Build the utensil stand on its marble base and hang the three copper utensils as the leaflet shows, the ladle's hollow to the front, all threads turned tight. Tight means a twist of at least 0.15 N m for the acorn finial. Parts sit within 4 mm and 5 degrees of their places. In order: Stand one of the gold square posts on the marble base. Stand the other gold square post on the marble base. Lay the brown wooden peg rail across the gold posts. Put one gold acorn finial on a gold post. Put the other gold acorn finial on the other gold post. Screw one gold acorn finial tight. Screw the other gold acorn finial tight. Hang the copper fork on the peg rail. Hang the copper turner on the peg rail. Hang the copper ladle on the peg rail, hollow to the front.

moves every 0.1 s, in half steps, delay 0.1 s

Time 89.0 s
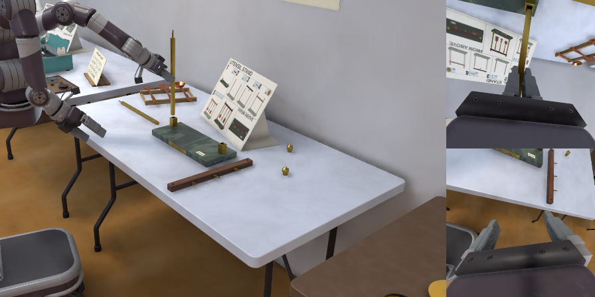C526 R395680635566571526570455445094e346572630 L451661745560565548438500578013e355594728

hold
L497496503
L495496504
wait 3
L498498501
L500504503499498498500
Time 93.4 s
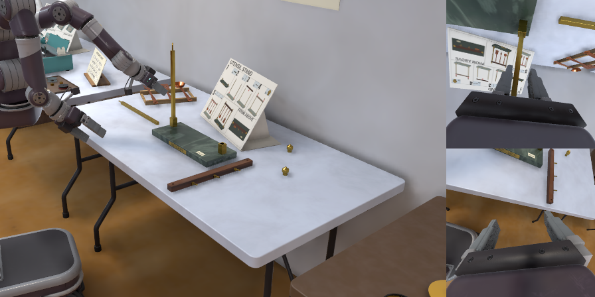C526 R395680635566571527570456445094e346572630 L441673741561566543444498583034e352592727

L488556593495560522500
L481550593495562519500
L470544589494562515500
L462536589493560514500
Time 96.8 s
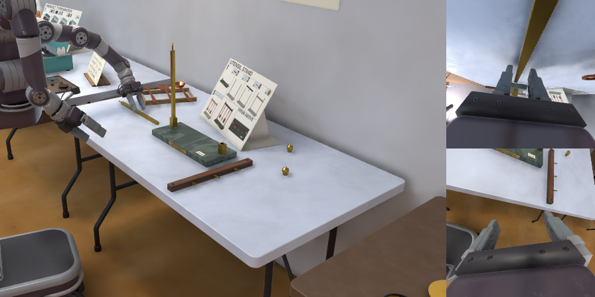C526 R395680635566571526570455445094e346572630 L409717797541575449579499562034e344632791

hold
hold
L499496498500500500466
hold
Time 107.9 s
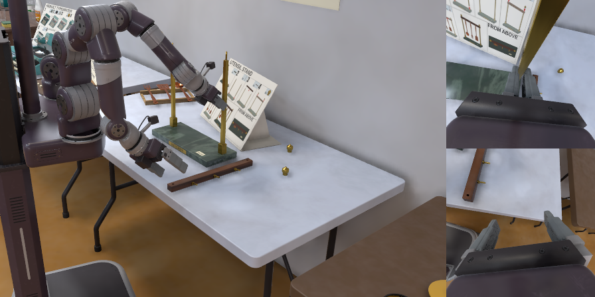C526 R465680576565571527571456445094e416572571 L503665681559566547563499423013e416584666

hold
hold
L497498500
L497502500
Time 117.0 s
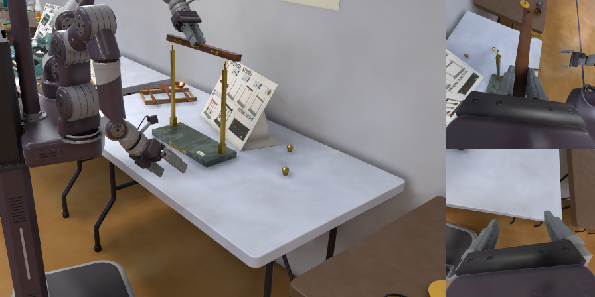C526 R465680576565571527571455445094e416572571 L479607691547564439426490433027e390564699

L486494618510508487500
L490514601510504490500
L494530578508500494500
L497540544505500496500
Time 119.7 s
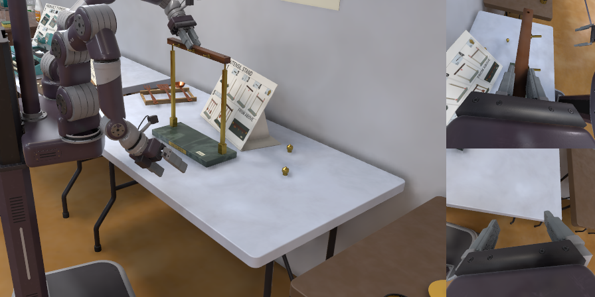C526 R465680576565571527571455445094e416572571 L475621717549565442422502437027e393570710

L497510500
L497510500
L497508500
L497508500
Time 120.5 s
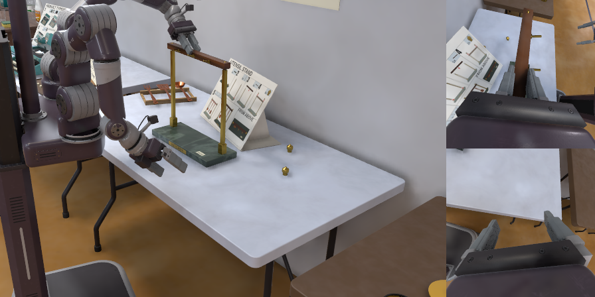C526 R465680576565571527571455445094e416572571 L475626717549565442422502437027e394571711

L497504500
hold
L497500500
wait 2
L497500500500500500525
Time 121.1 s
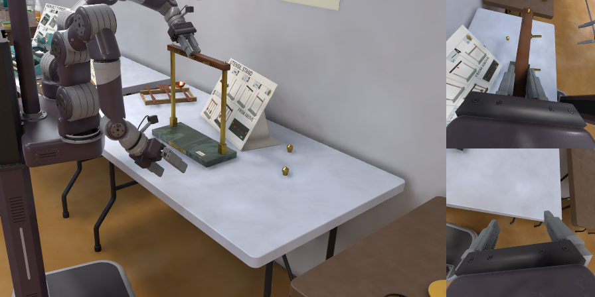C526 R465680576565571527571455445094e416572571 L475627717549565442422502437027e394572711

hold
hold
hold
hold
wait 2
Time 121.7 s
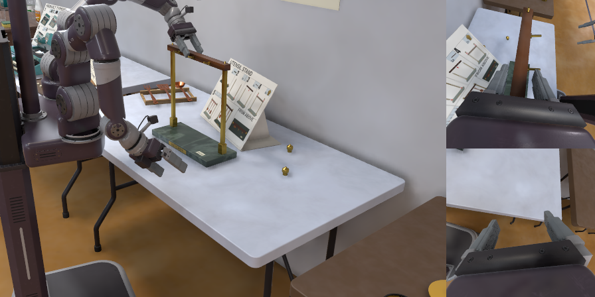C526 R465680576565571527571455445094e416572571 L475627717549565442422502437052e394572711

hold
L494488502
L489468512
L490448519496494501500
L500440526490480503500
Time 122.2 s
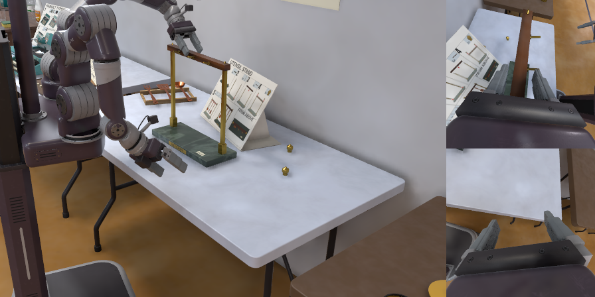C526 R465680576565571527571455445094e416572571 L474624718549565442422502437052e393571711

L516448529482466507500
L536468525475452510500
L548490520468444511500
L552498516465440511500
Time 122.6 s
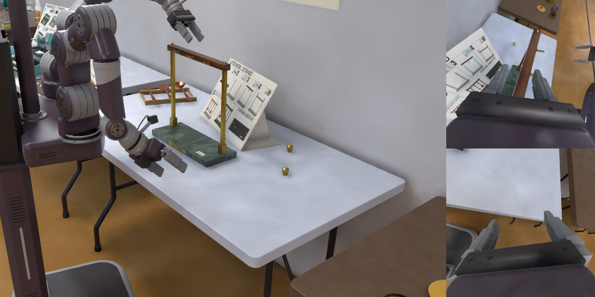C526 R465680576566571527571455445094e416572571 L479614724561560448443487419052e392570711

L551498518462440511500
L548498517462440508500
L546500519462440508496
L544498518461440506500
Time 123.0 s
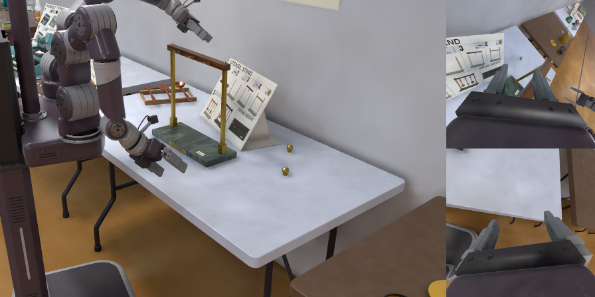C526 R465680576565571527571455445094e416572571 L490614728577551462482460410051e392569709

L542498517460442505500
L540498517458442503500
L537498516457444502500
L532496517456444500500
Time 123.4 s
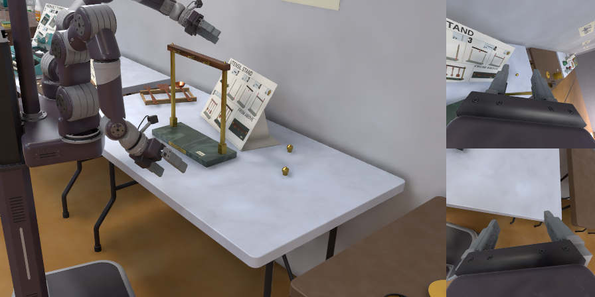C526 R465680576565571527571455445094e416572571 L499614732588544481517434427048e393569706

L530498517456444500500
L527496517456444497500
L524496514456444497500
L519496513455444496500
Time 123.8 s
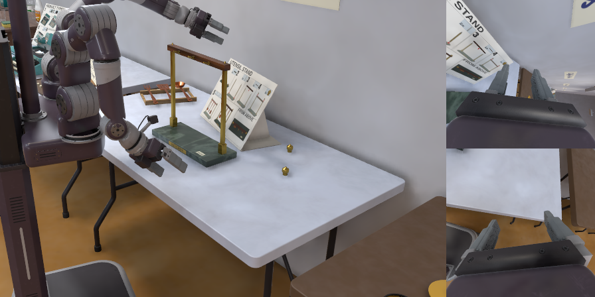C526 R465680576565571526571455445094e416572571 L506613736592540503538415463048e395568702

L516494513454444494500
L513494513455446493500
L510492512455446493500
L509490511454446491500
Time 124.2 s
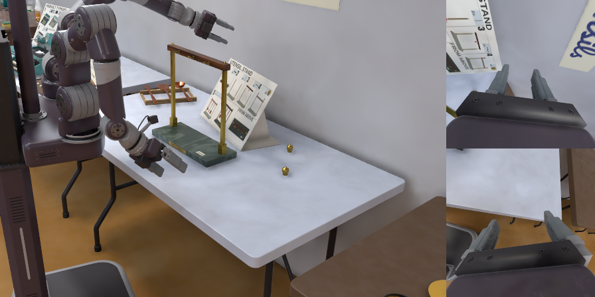C526 R465680576565571526571455445094e416572571 L509612739588539525538408510048e398568698

L506490511456446490500
L503490510454446488500
L499490508457450489500
L498488507461458491500
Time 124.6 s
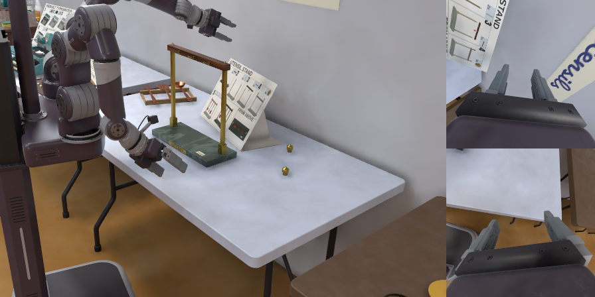C526 R465680576565571527571455445094e416572571 L511610741579544543518416551048e401569695

L497490505468466493500
L497492505476472493500
L497494503483480496500
hold
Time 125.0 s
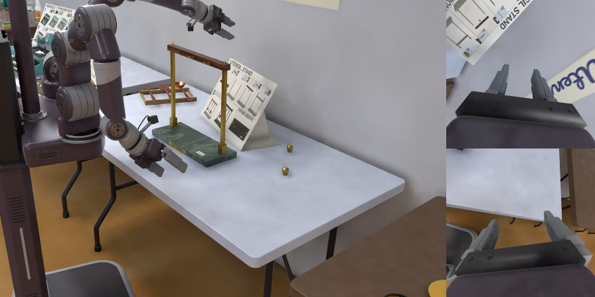C526 R465680576565571527571455445094e416572571 L511609742570550551499429570048e404571694

hold
L497498503500500500500
hold
hold
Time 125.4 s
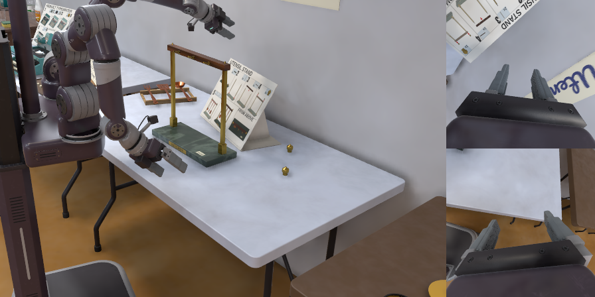C526 R465680576565571527571455445094e416572571 L511608742569551551497431572048e404571694

hold
hold
L496498501
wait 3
B501499499
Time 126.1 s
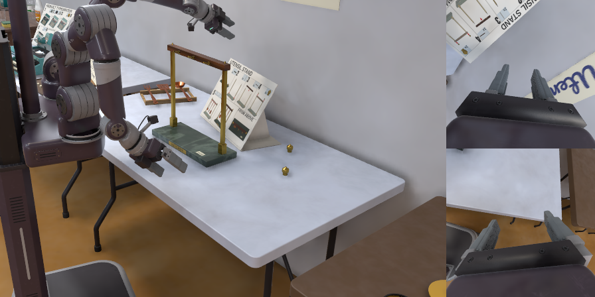C526 R465680576565571527571455445094e416572571 L511608742569551551497431572048e404571694

B506494496
B515487490
B524479484
B531471479
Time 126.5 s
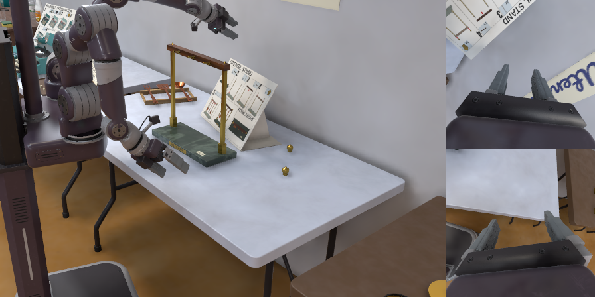C526 R469679571567570525569455443094e422572567 L519608736571550549499431572048e413571691

B537465475
B543459471
B547456469
B549453467
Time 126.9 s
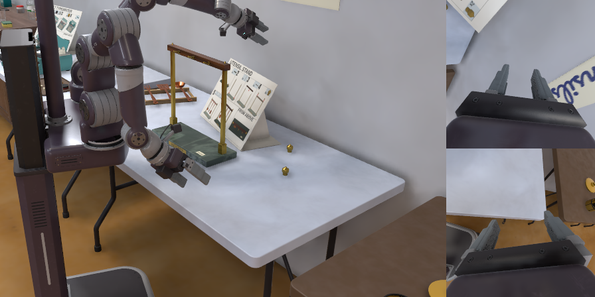C526 R487680554568571519564455438094e439572554 L550608714575550544505431572048e440571678

B549453466
B548454467
B545458469
B542461472
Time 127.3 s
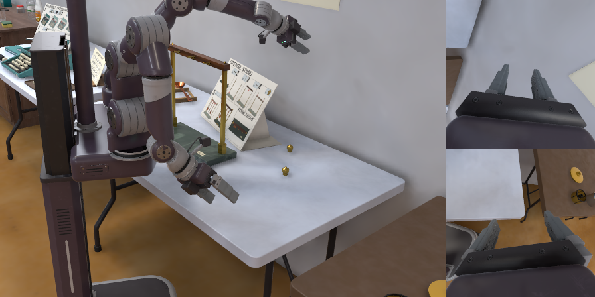C526 R506680532569571513558456432094e457572537 L584608686578551536512431571048e470571661

B536467476
B529473481
B520481486
B512488491
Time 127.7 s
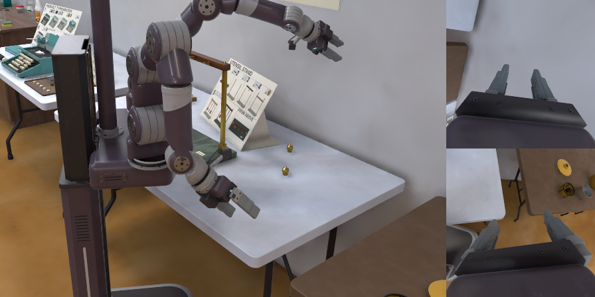C526 R516680518570571509554456428094e467571526 L604608666580551532516430570048e487570649

hold
hold
hold
hold
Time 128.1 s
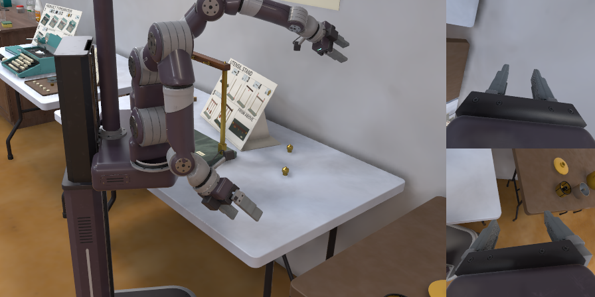C526 R516680517570571508553455428094e468572525 L604608665581550531516431570048e489570647

hold
hold
hold
hold
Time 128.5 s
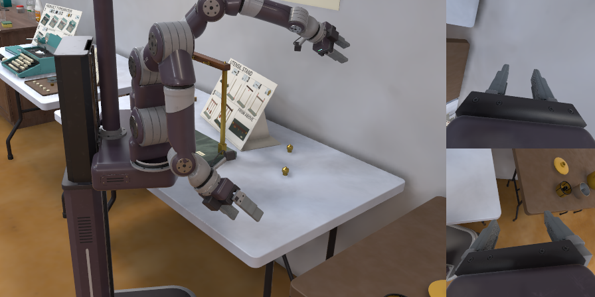C526 R516680516570571508553456428094e468572525 L605608665580551531517431570048e489571647

L488520502487490503500
L479546499474478506500
L472568497461468509500
L463580496453460513500
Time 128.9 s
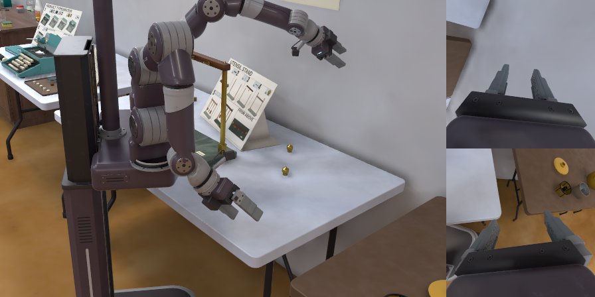C526 R516680516570571508553455428094e468572525 L602615664576556532510440580048e490571647

L458590496449454514500
L457590494451452512500
L457592494453450513500
L455592493453448513500
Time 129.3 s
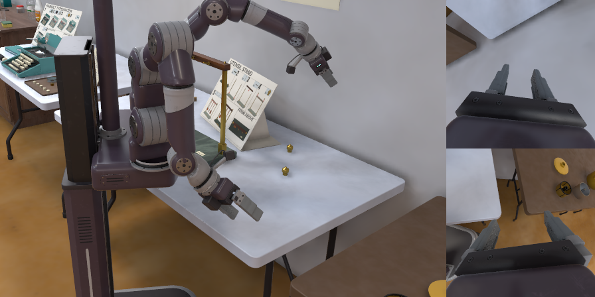C526 R516680516570571508553455428094e468572525 L593636663558575531480477595048e493574646

L454592491455444514500
L451592491457442514500
L451590491460442515500
L448590491463440515500
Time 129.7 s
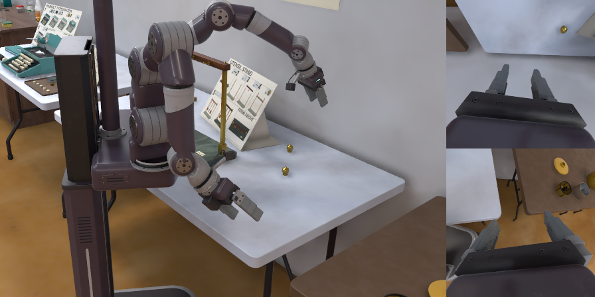C526 R516680516570571508553455428094e468572525 L584656660539589524443503582048e498579647

L448590491465438514500
L447590489466436515500
L446588488469434515500
L449586488471436516500
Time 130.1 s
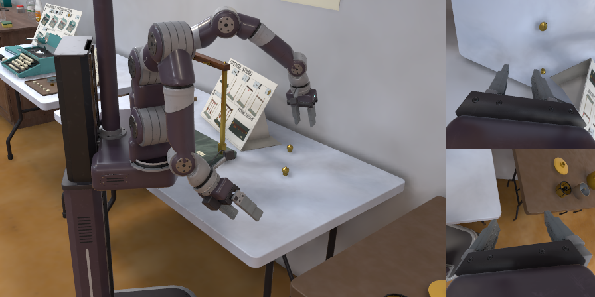C526 R516680516570571508553455428094e468572525 L575674658523596516414512550048e501583648

L449582488476436518500
L449578488478438518500
L456574490481448515500
L468568493486462511500
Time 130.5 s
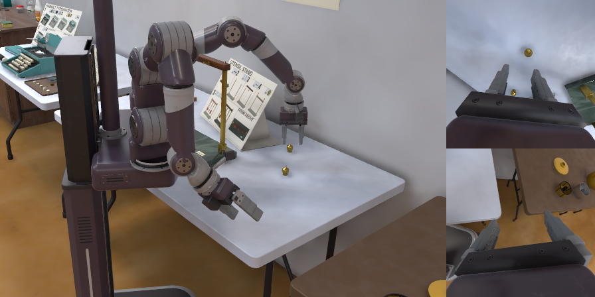C526 R516680516570571508553455428094e468572525 L564693655505600504400505501048e507593650

L481558495491478508500
L490546500497492503500
L496526501500498500500
L498510501
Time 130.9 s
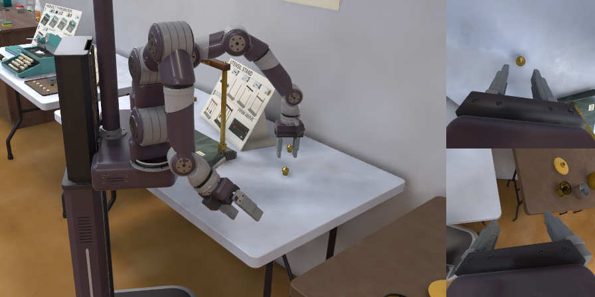C526 R516680517570571508553455428094e468572525 L562703654501600500400501491048e510599651

hold
hold
hold
L499524498
L499548496500502500500
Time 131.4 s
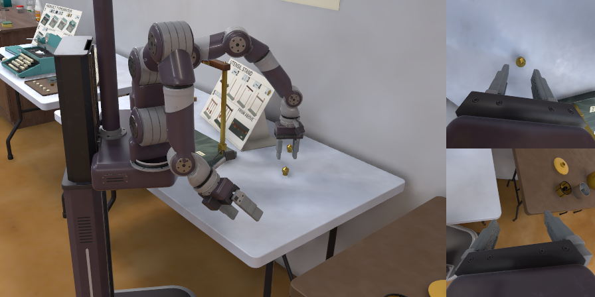C526 R516680516570571508553455428094e468572525 L562705654501600501400501491048e511601651

L499558496
L500552497
L497542500
L498530501499500498500
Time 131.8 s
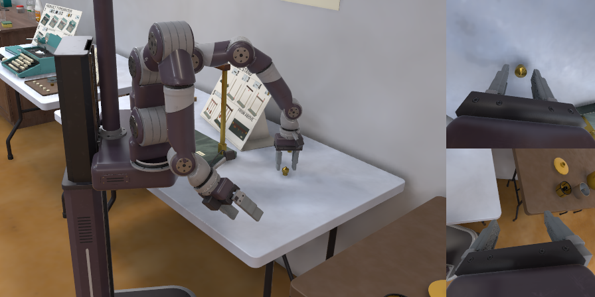C526 R516680516570571508553455428094e468572525 L562717653501600501400501492048e514609651

L498514501
hold
hold
L498498501500500500460
L498498501500500500460
